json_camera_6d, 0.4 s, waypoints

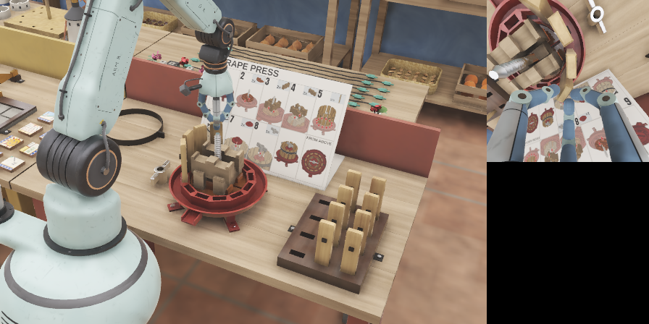R -72 -112 1458, -1 82 58, -5 -58 82, 16, tips 0 -23 147, 10 7 144, -9 7 144. Base. Camera 946, 2 -82 -58
{"arm": {"position": [-0.072, -0.112, 1.458], "rotation": [-0.999, 0.021, -0.050, -0.053, -0.576, 0.816], "gripper": 0.016, "thumb": [0.000, -0.023, 0.147], "index": [0.010, 0.007, 0.144], "middle": [-0.009, 0.007, 0.144]}, "base": [0.000, 0.000, 0.000]}

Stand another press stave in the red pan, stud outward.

{"arm": {"position": [-0.025, -0.087, 1.399], "rotation": [-0.999, -0.030, 0.023, 0.036, -0.577, 0.816], "gripper": 0.037, "thumb": [0.000, -0.027, 0.146], "index": [0.023, 0.014, 0.145], "middle": [-0.023, 0.013, 0.146]}, "base": [0.000, 0.000, 0.000]}
